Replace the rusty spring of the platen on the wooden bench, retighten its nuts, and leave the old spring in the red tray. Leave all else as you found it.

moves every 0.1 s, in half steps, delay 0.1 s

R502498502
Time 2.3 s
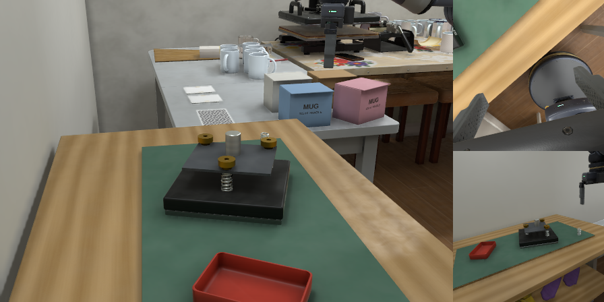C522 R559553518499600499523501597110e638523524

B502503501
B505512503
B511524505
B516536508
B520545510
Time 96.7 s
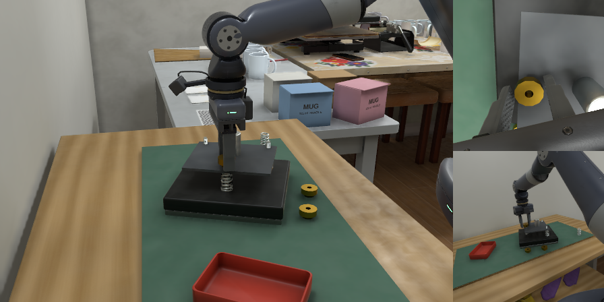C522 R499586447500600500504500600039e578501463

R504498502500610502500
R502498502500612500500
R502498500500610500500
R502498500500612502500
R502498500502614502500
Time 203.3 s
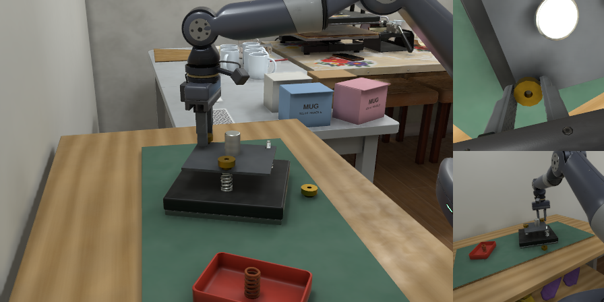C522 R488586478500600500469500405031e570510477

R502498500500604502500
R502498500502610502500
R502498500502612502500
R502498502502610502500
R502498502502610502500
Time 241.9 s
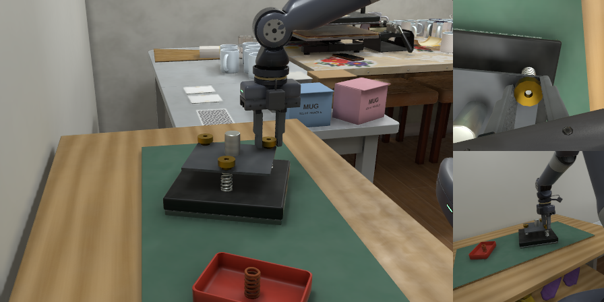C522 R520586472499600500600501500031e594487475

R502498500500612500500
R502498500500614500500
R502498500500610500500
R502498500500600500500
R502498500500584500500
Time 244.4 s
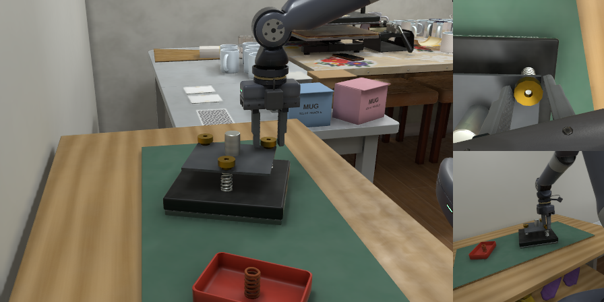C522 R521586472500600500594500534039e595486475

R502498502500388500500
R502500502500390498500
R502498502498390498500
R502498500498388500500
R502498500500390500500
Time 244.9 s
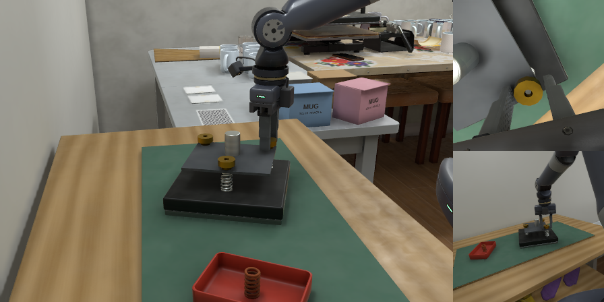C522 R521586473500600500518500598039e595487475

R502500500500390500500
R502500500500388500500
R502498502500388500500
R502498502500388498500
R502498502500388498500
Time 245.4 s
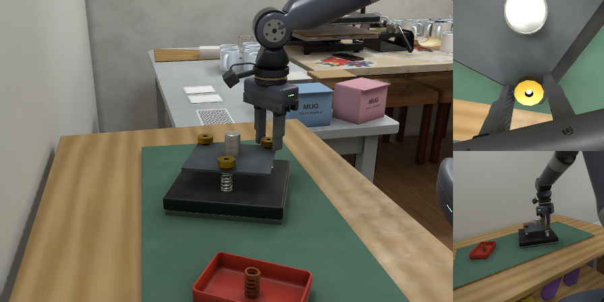C522 R521586472500600500424500564039e594487475

R502500500498390500500
R502498500498388500500
R502498500500392500500
R502498500500408500500
R502500502500428500500
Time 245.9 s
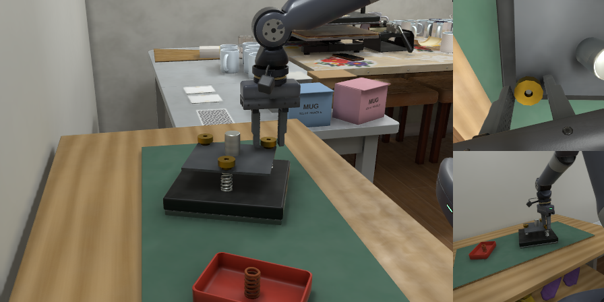C522 R520586472500600500405500470039e594487475

R502500502500460500500
R502498500500486500500
R502498500
hold
R502498502500502500497
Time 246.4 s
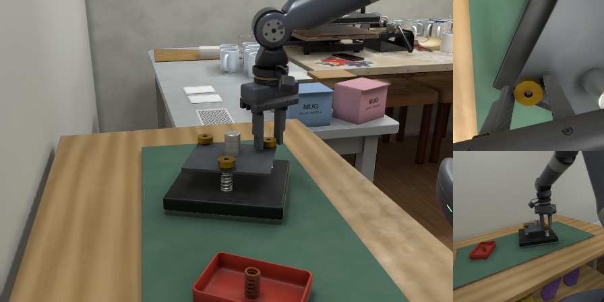C522 R520586472500600500416500446039e594487475

hold
hold
R502500500500500500497
hold
R502498500500500500497
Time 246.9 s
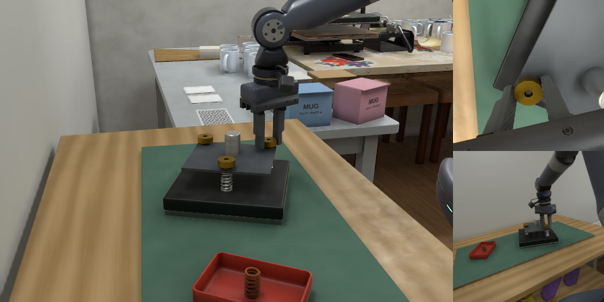C522 R521586472500600500415500447033e594487475

hold
R502498500500500500497
R502498502500504500500
R502498502500524502500
R502498502500552502500
R502498500500580500500
R502498500500600500500
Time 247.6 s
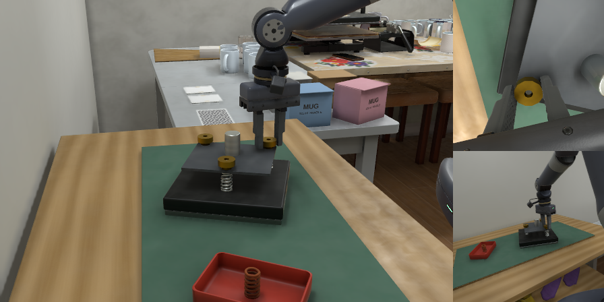C522 R520586472500600500402500480032e594487475

R502498500500610502500
R502498502500610502500
R502498502500612502500
R502498502502612500500
R502498500502610500500
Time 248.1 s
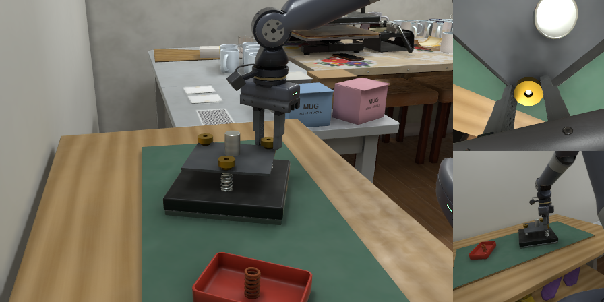C522 R520586472500600500433500575032e594487475

R502498500502610502500
R502498500502610502500
R502498500502612502500
R502498500502612502500
R502498500502612502500
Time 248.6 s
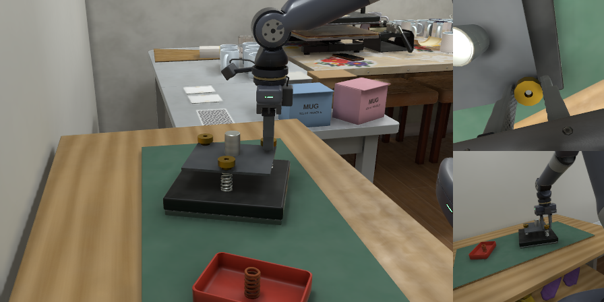C522 R520586472500600500531500595032e594487475

R502498500500612500500
R502498500500614500500
R502498500502610500500
R502496500502610500500
R502496500502614502500
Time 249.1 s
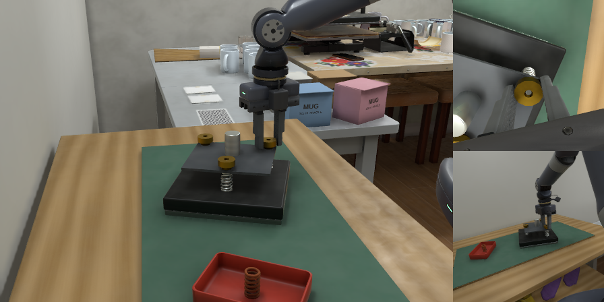C522 R520586473500600500598500521032e594487475

R502496500500612502500
R502496500500612500500
R502496500500608500500
R502496500502590500500
R502496500502570502500
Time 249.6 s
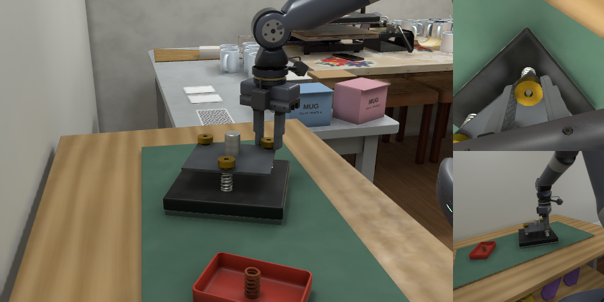C522 R521586472500600500572500431032e594487475

R502496500500538502500
hold
R504496502500504500500
hold
hold
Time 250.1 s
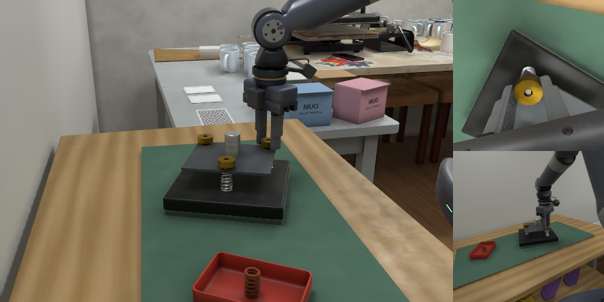C522 R520586472500600500559500420032e594487475

R504496500500500500490
R504496500500504500490
R504496500500516500490
R504496500500528500500
R504496502500522500500
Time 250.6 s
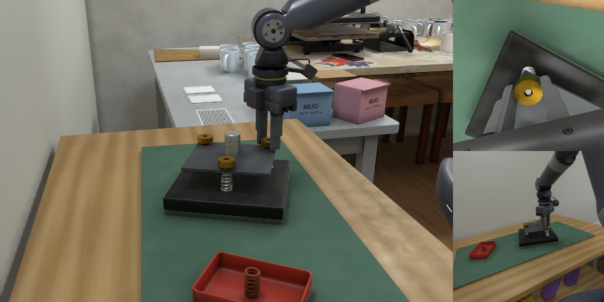C522 R520586472500600500551500414032e594487475

hold
hold
R504496500500504500528
hold
hold
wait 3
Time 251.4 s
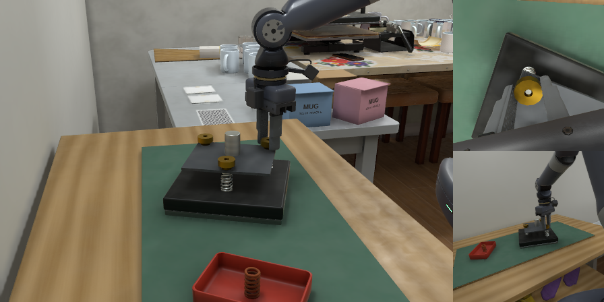C522 R520586472500600500549500413035e594487475

R502498502
hold
hold
hold
R502496500
R502482500
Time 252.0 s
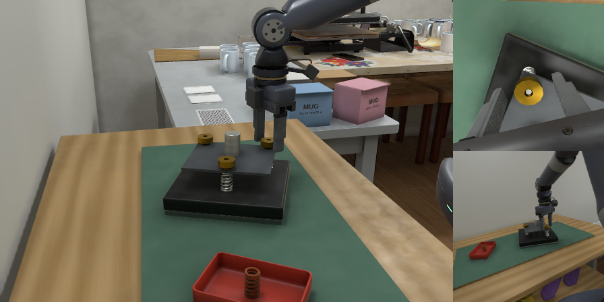C522 R520586472500600500548500412060e594487475

R502462500500496500500
R502436500500478500500
R500416496500456500500
R501410488500440500500
R500414478500434500500
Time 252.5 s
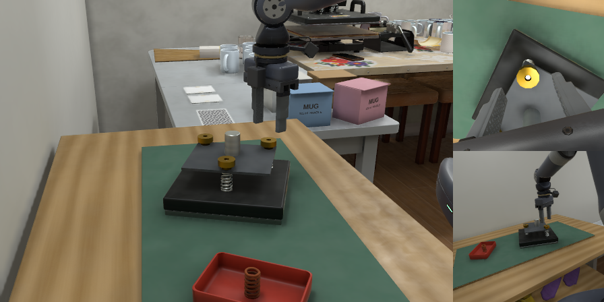C522 R520568471500600500571500430060e601483474

R499436474500446500500
R499460474500462500500
R502482484500480498500
hold
hold
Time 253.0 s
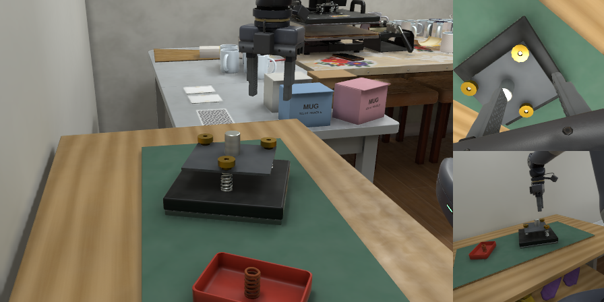C522 R520559466500600500589500455060e602482472

hold
hold
hold
hold
hold
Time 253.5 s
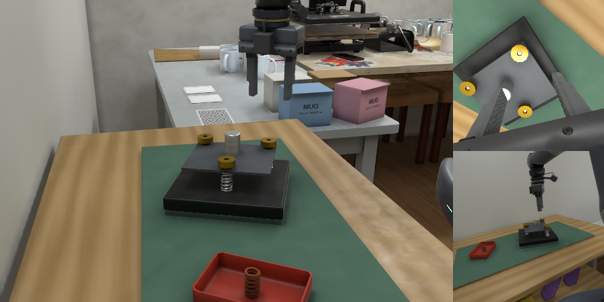C522 R520559466500600500589500454060e602482473

hold
hold
hold
hold
hold
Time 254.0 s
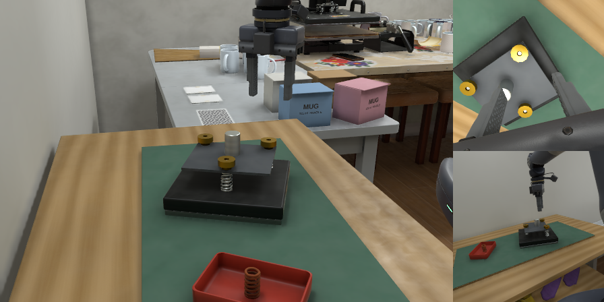C522 R520559466500600500589500454060e602482473

done
